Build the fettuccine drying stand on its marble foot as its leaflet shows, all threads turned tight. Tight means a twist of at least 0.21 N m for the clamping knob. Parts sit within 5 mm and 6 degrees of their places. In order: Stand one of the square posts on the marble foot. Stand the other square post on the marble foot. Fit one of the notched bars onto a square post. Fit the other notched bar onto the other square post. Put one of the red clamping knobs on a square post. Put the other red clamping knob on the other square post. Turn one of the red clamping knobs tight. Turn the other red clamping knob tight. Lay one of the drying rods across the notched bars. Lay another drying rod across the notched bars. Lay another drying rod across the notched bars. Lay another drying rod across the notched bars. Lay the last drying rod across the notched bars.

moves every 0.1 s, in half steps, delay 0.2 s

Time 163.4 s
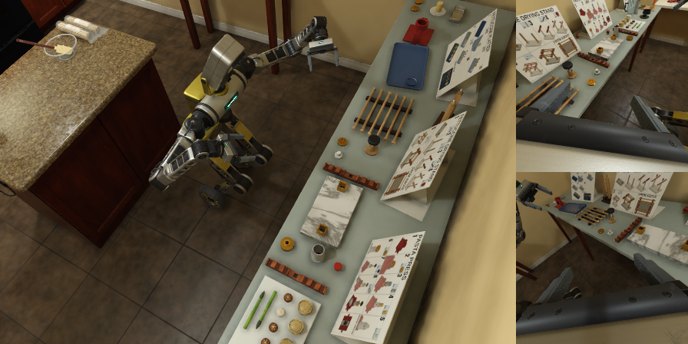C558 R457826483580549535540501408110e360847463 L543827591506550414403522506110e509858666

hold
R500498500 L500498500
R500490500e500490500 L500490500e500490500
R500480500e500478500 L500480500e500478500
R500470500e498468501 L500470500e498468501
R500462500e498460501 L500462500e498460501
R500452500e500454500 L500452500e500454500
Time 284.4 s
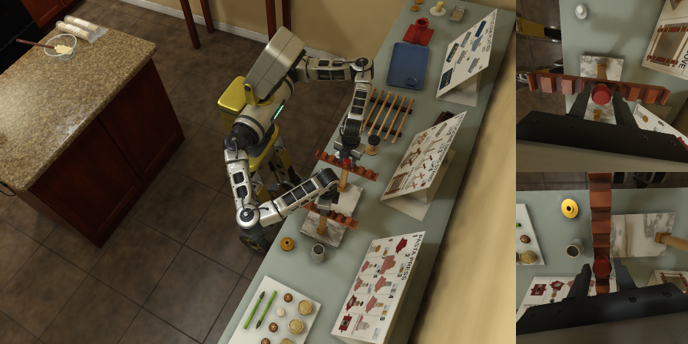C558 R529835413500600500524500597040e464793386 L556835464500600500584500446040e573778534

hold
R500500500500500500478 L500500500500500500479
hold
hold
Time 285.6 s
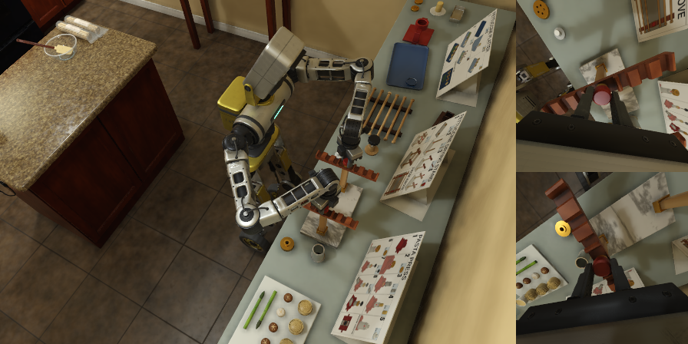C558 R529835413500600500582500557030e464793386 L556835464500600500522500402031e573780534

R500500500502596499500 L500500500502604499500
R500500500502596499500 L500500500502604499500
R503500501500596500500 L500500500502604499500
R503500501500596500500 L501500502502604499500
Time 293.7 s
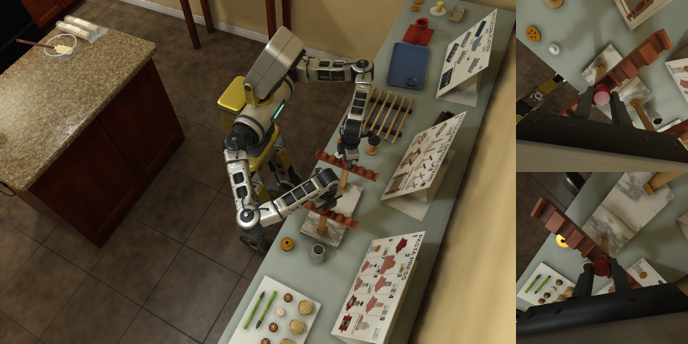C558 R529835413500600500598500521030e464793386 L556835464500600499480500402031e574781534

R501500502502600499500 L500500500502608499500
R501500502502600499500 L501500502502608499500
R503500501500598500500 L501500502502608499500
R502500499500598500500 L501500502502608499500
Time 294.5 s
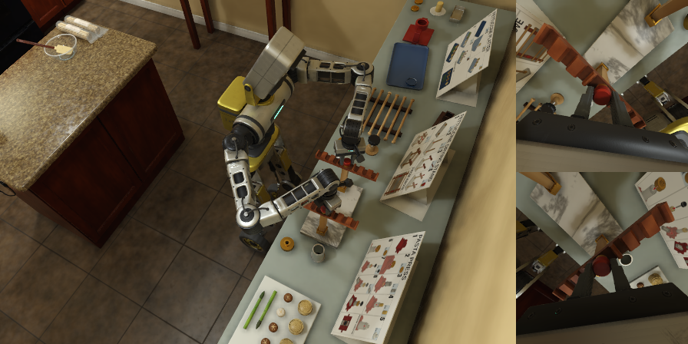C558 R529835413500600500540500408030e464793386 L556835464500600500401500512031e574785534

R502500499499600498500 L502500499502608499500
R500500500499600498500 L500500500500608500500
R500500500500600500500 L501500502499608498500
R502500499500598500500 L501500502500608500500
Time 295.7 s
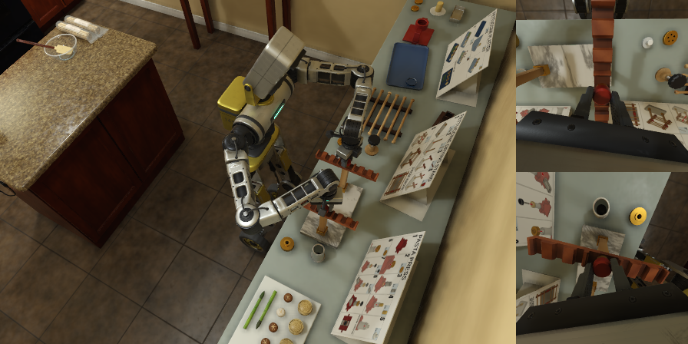C558 R529835413500600500405500530031e463792385 L556835464500600500586500552032e574788534

R500500500500582500500 L500500500500588500500
R502500499500542500500 L500500500500544500500
L500500500500514500500
hold
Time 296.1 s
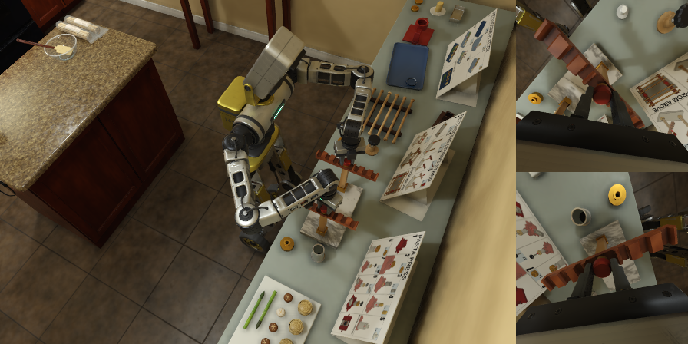C558 R529835413500600500427500568031e463792385 L556835464500600500600500506031e574788534

hold
L500500500500502500510
hold
hold
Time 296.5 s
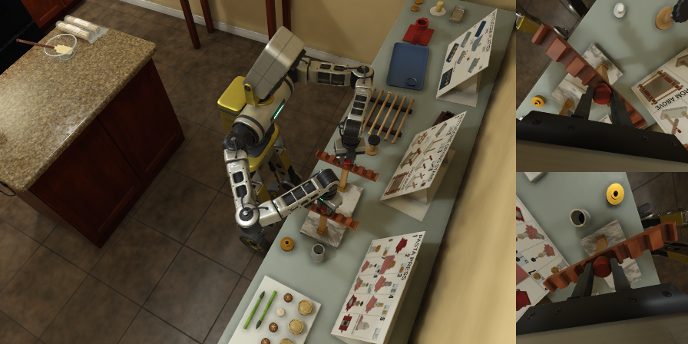C558 R529835413500600500427500569030e463792385 L556835464500600500600500505040e574788534

hold
L500500500500476500500
L500500500500432500500
L500500500500400500500e499488498
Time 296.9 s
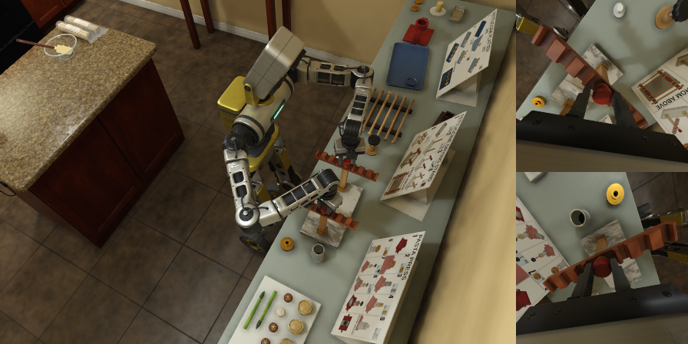C558 R529835413500600500427500569030e463792385 L556835464500600500599500511041e574788534

L502500499500392500500
L502500499500390500500
L500500500500390500500
L500500500500390500500
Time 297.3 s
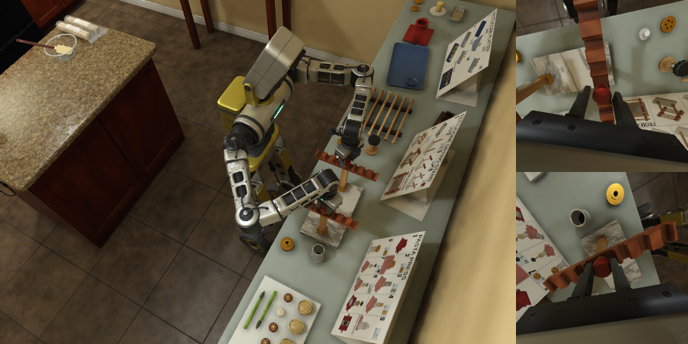C558 R529835413500600500427500569030e463792385 L556835464500600500556500583041e574787534

L500500500500390500500
L500500500498390501500
L500500500498390501500
L501500502500390500500
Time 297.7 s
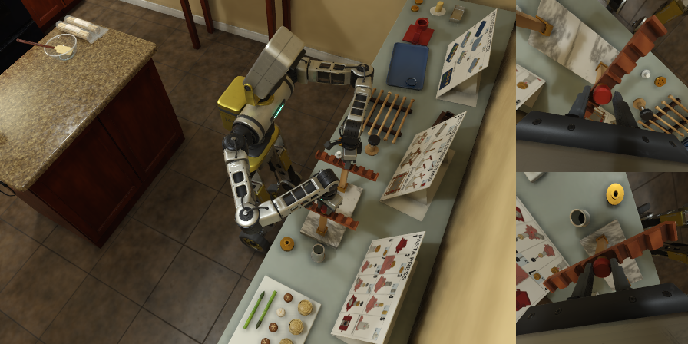C558 R529835413500600500427500569030e463792385 L556835464500600500489500599041e574786534

L500500500500390500500
L500502500500414500500
L500502500500456500500
hold
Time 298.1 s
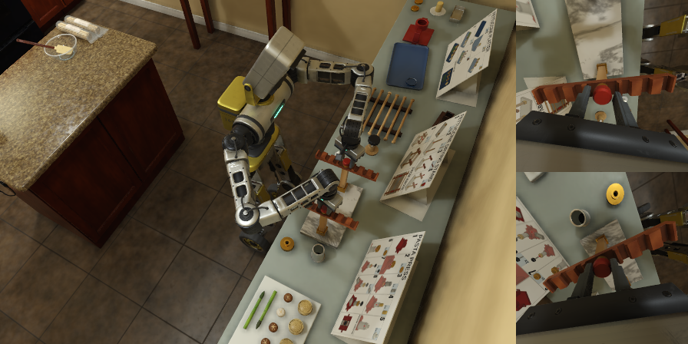C558 R529835413500600500427500569030e463792385 L556835465500600500422500562041e574785534

hold
L502498499500502500478
hold
hold
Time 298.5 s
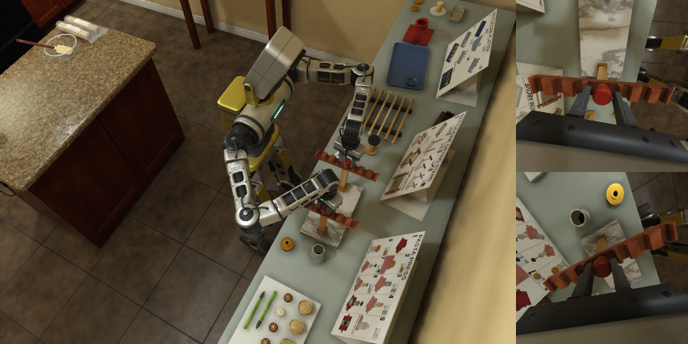C558 R529835413500600500427500569030e463792385 L556835464500600500421500561031e574785534

L500500500
L500500500499508498500
L500500500499546498500
L500500500500588500500
L500500500500608500500
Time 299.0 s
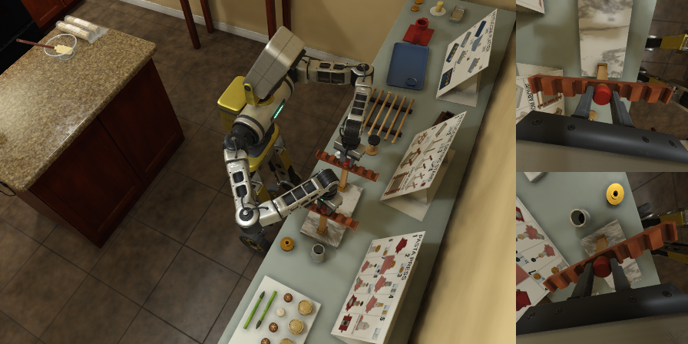C558 R529835413500600500427500569030e463792385 L556835464500600500424500565031e574786534

L500500500500612500500
L500500500502612499500
L500500500502614499500
L500500500500614500500
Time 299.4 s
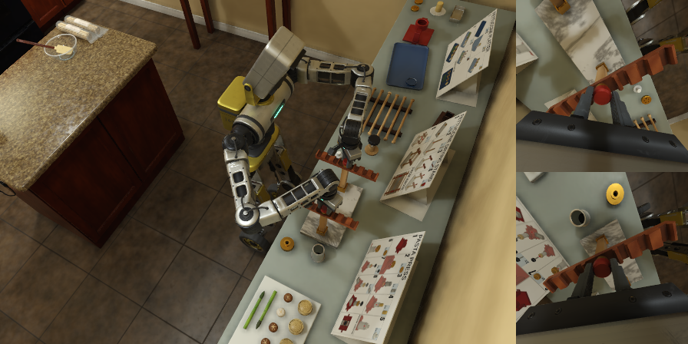C558 R529835413500600500427500569030e463792385 L556835465500600500490500599032e574787534

L500500500500614500500
L500500500500612500500
L500500500502614499500
L500500500502612499500
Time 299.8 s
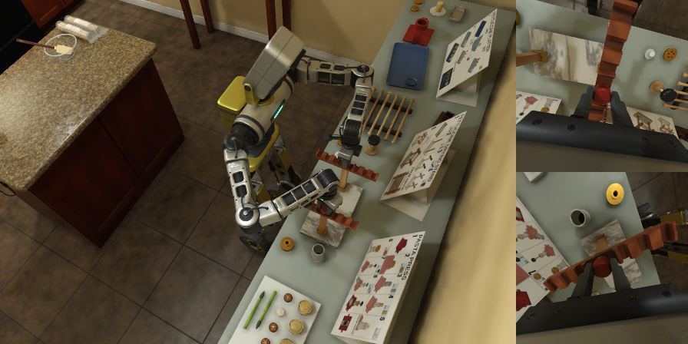C558 R529835413500600500427500569030e463792385 L556835464500600499566500575032e574788534

L500500500502606499500
L500500500500568500500
hold
L500500500500506500500
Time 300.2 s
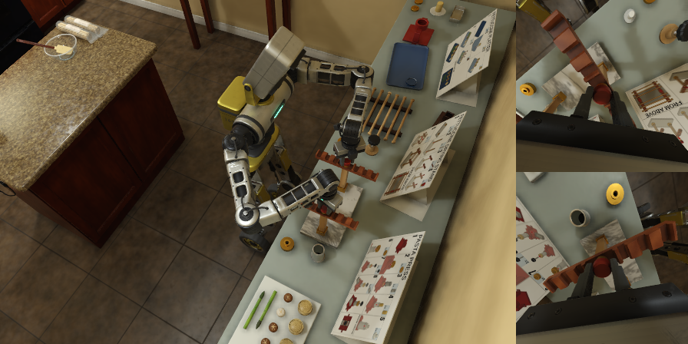C558 R529835413500600500427500569030e463792385 L556835464500600500600500510032e574788534

hold
L500500500500502500510
hold
hold
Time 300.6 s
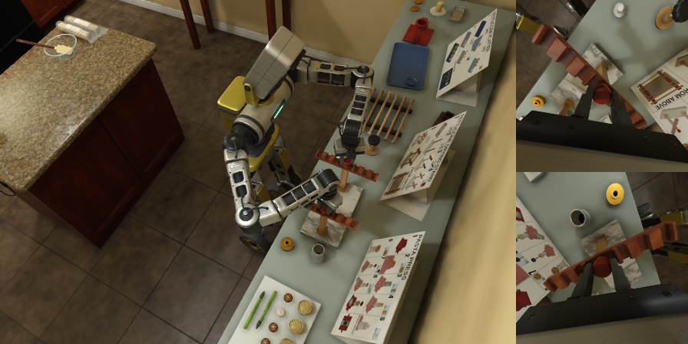C558 R529835413500600500427500569030e463792385 L556835464500600499600500505039e574788534

hold
L502500499500492500500
L502500499500454500500
L500500500500414500500e499490498
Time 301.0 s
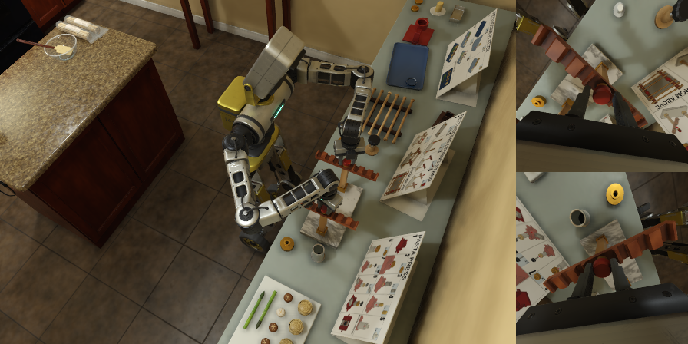C558 R529835413500600500428500569030e463792385 L556835464500600499600500506041e574788534

L500500500500394500500
L501500502500390500500
L501500502500390500500
L500500500500390500500
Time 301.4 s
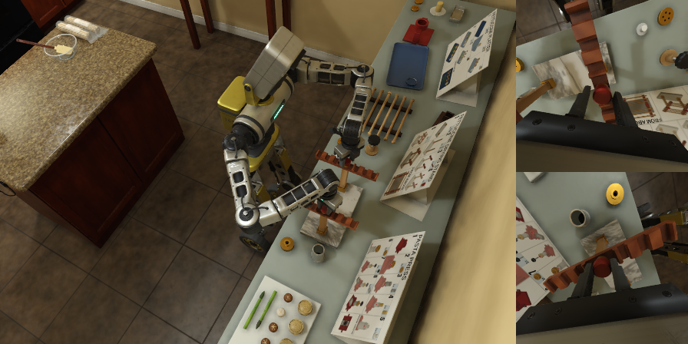C558 R529835413500600500428500569030e463792385 L556835464501600500572500570041e574787534

L500500500498390501500
L500500500498390501500
L500500500500390500500
L500500500500390500500
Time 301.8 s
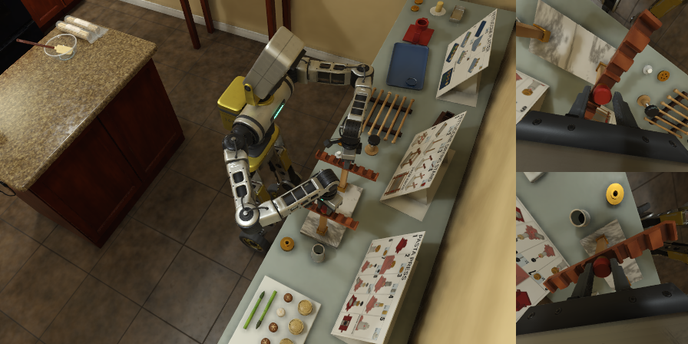C558 R529835413500600500428500569030e463792385 L556835465500600500488500599041e574786534

L500502500500390500500
L502502499498398501500
L502500499500436500500
L500500500500476500500
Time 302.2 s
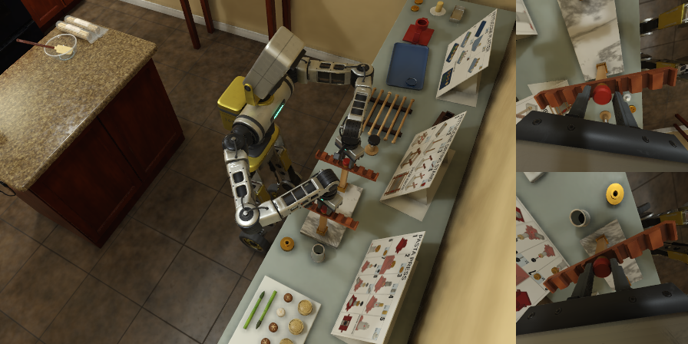C558 R529835413500600500428500569030e463792385 L556835464500600500424500564041e574786534

hold
L500500500
L500500500500500500478
hold
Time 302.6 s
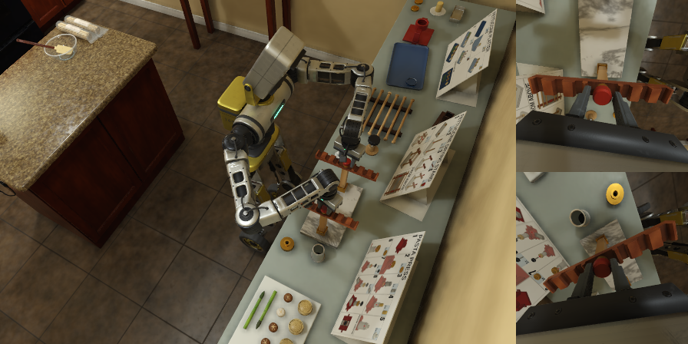C558 R529835413500600500428500569030e463792385 L556835464500600500421500561041e574786534

hold
hold
L502500499500508500500
L502500499500546500500
L500500500500588500500
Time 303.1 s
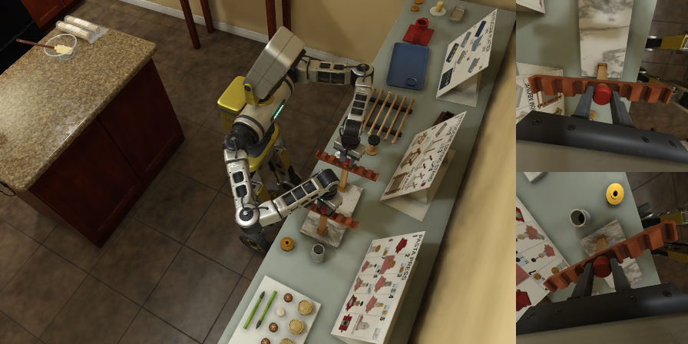C558 R529835413500600500428500569030e463792385 L556835464500600500421500561031e574786534

L500500500500608500500e499494498
L500500500500612500500
L500500500500612500500
L500500500500614500500
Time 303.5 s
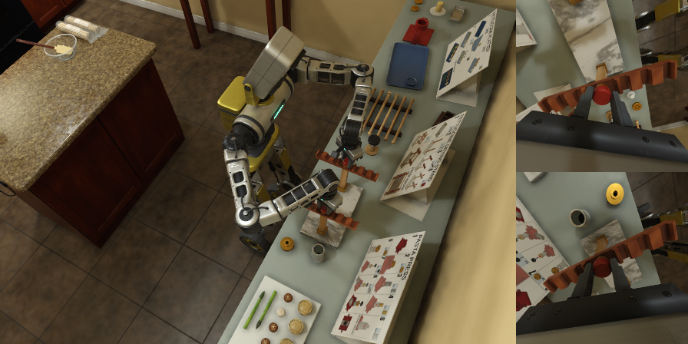C558 R529835413500600500428500569030e463792385 L556835464500600500480500598032e574785534

L502500499500614500500
L500500500500614500500
L500500500500612500500
L500500500500614500500
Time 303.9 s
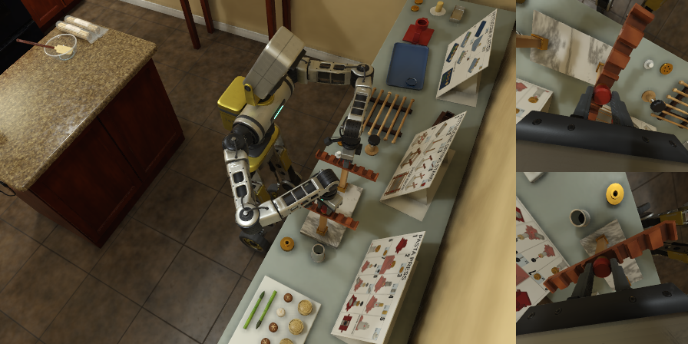C558 R529835413500600500428500569030e463792385 L556835464500600500558500582032e574787534

L500500500500612500500
L500500500500606500500
L500500500502568499500
hold
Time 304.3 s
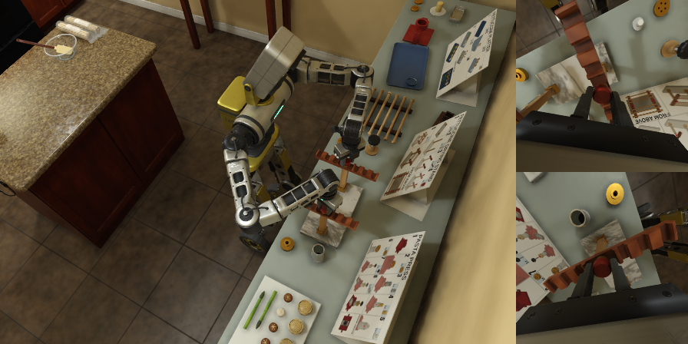C558 R529835413500600500428500569030e463792385 L556835464500600500599500517032e574788534

L500500500500506500500
hold
R500500500499502498524 L501500502500502500524
hold
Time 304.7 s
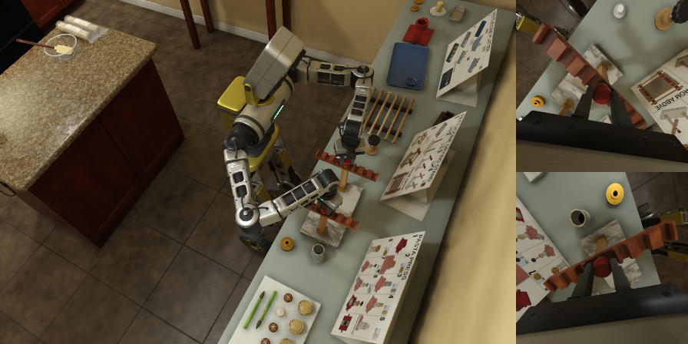C558 R529835413500600500428500569030e463792385 L556835464500600500600500505031e574788533

hold
hold
R500496500 L500496500
R500478500 L500476500
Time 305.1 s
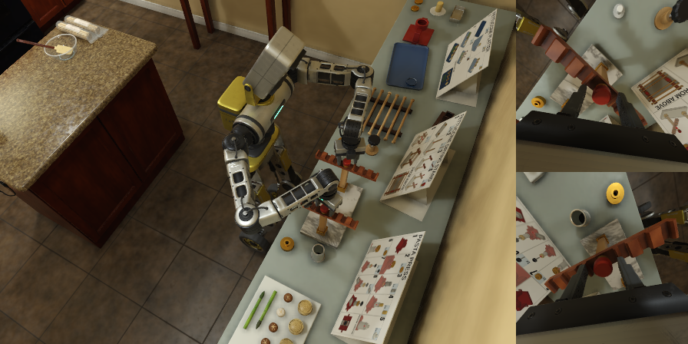C558 R529835413501600500428501570054e463792385 L556835465500600500600500504055e574788534

R497456499500496500500 L502454503500498500500
R484452489496478505500 L509454534499484503500
R467460478493458507500 L521472569499466506500
R459478471488446507500 L529498593498454508500
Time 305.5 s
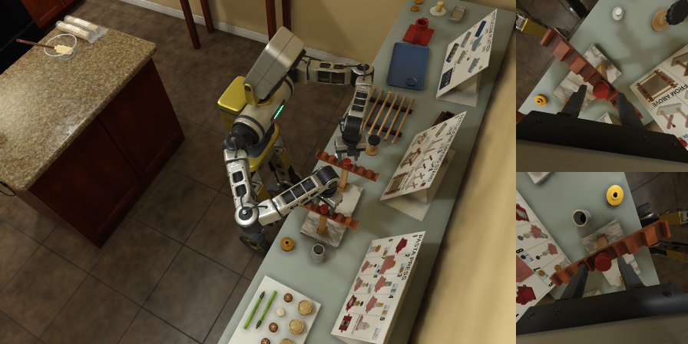C558 R528828412500600499424500565054e463789385 L556828467499600500600501509055e575785536

R453492470487440506500 L530518599498446508500
R455502469487438506500 L529530600496442509500
R459504469484438505500 L529534597496438509500e493520626
R463506471483436503500 L531536596495436510500
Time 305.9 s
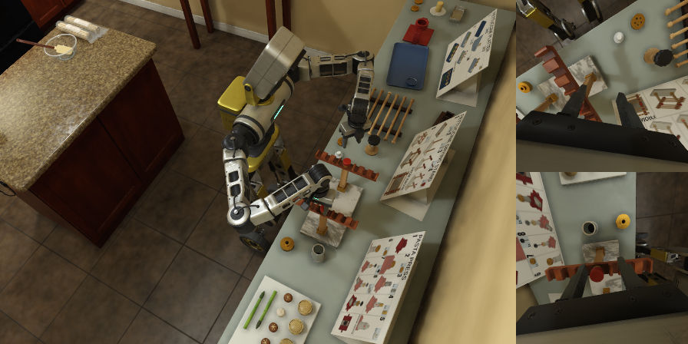C558 R518825406498599489404501527054e455789384 L563830488494600496589507546055e577788560

R463506471484436501500 L531536596494434509500
R464508473486438499500 L530534594493434507500
R465508474486438497500 L530532590491434505500
R468508475485438495500 L531534589491434505500
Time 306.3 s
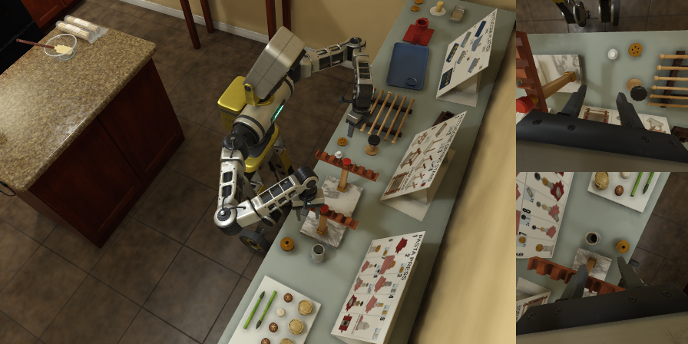C558 R511827399505597478402501481054e443790384 L569838508492599487556515581055e571793587

R467508473487438494500 L533534588490434504500
R467510473489438493500 L533532588489434502500
R465510474488436491500 L533532588489434502500
R464510475488436488500 L532534591488434500500
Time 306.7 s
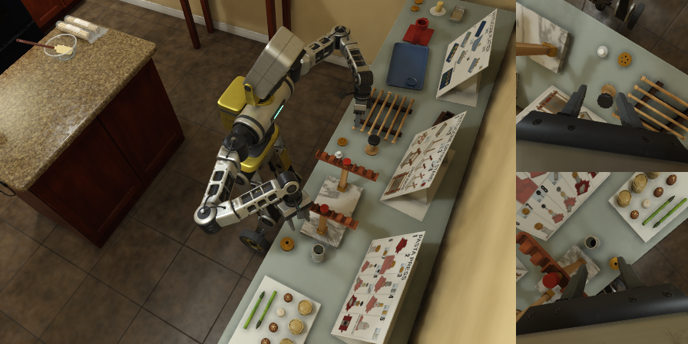C558 R503829393523594475425501434054e424791388 L577846530499597476504524597055e555794609

R462510476490438487500 L534534594490432499500
R461510475493444488500e410502560 L535534596491432496500
R463510478495452491500e429506553 L539534598492434495500
R477506486497472495500 L539536601492438495500
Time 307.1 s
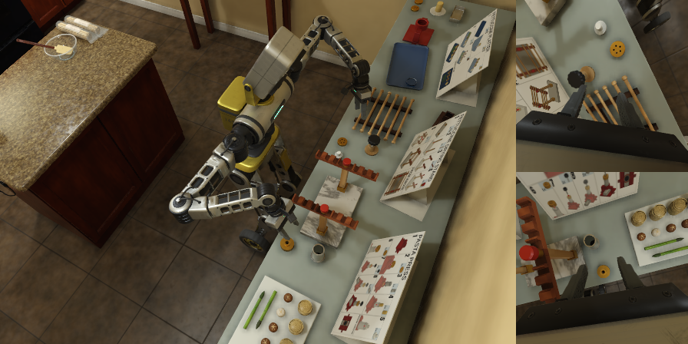C558 R494831388541590482459501409054e403790400 L584853550514595472458532585055e537791622

L539536601491440494500e438488524
R500500500500498500500 L538536599493446493500
L534532594496452493500
L527530582498462497500
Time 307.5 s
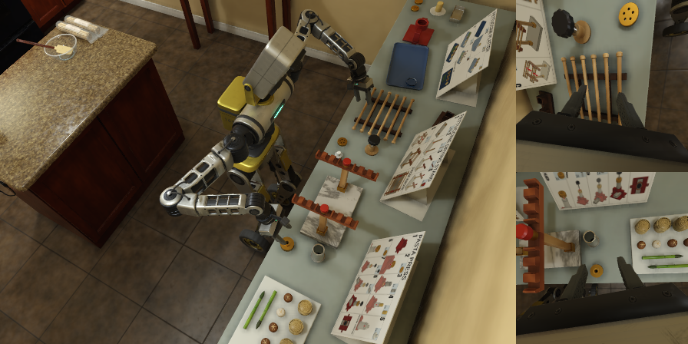C558 R493831387543589485467500406054e398790404 L592861571530592475428539558055e524788627

L522522562498472497500
L512512535499484498500
hold
hold
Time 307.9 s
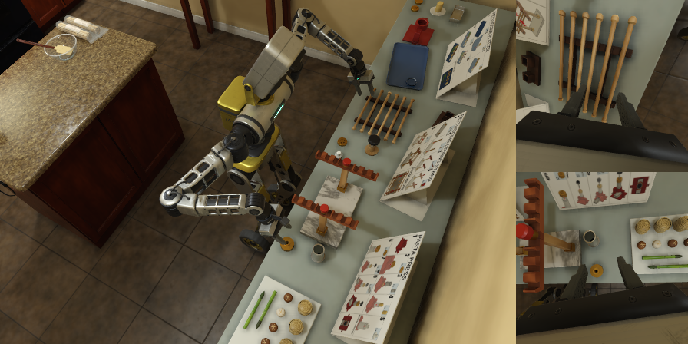C558 R493832387543589485467500406054e398791404 L596865582535591480420541544055e520786628

hold
hold
L499526498500500500468
L499556498
L499580498
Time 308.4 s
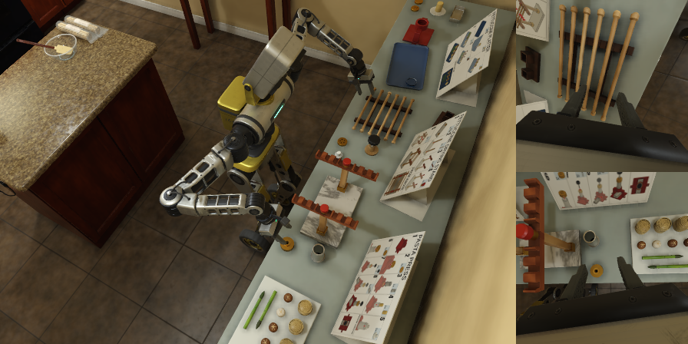C558 R493832387543589485467500406054e398791404 L596866582535591480420541544049e521786628

L497588499502500499500
L499580498
L505564497
L509546495
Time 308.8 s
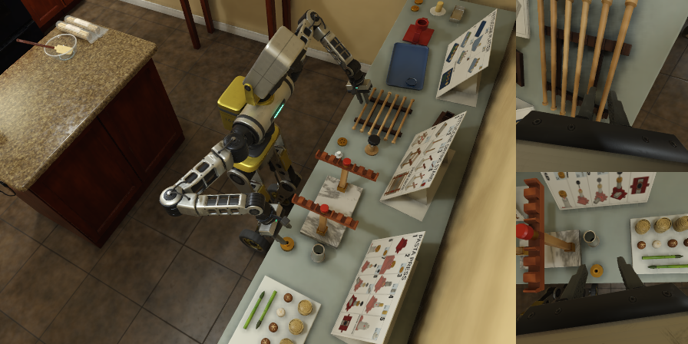C558 R493832387543589485467500406054e398791404 L596884582536591481420541544023e530789625

L507532496
L505514497
L502504499
hold
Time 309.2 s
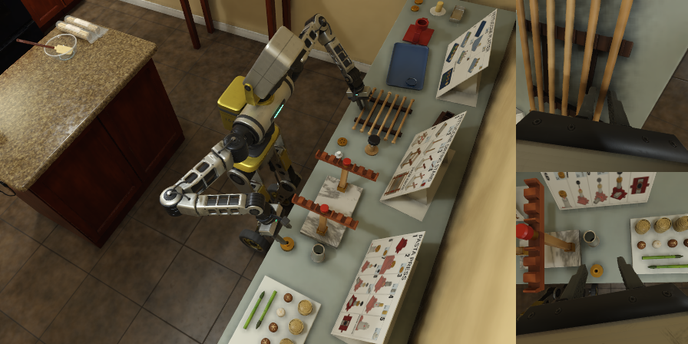C558 R493832387543589485467500406054e398791404 L597891581536591481420541544023e536792623

hold
L500500500500500500477
hold
hold
hold
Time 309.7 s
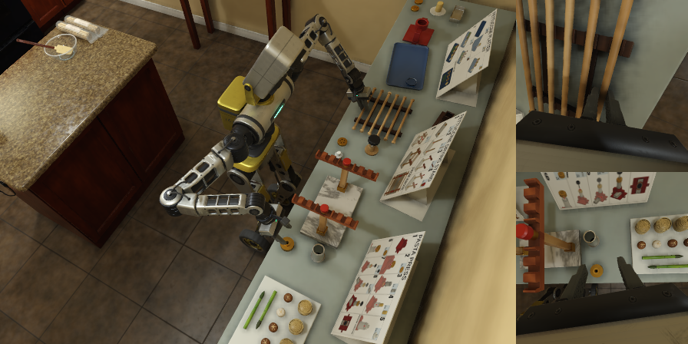C558 R493832387543589485467500406054e398791404 L597891581536591481420541544010e536792623

L500488500
L500466500
L501440502e462492519
L500418500
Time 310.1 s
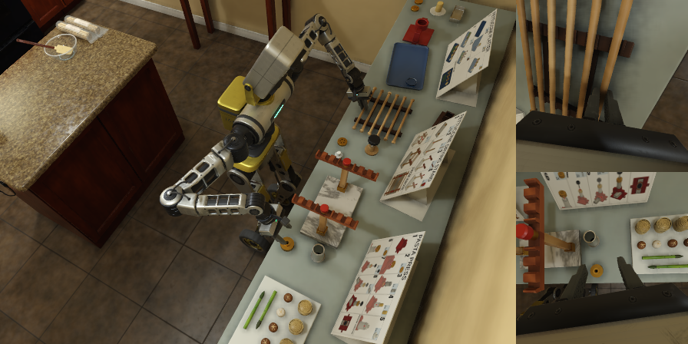C558 R493832387543589485467500406054e398791404 L597887581536591481420541544010e534791623

L499404498
L499396498
L498392492
L493392485
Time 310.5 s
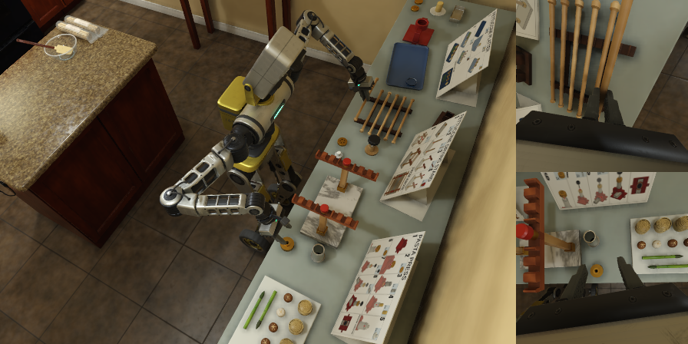C558 R493832387543589485467500406054e398791404 L597865581536591481420541544010e523788627

L488398472
L482402459e488504503
L476412446e501512502
L470424432
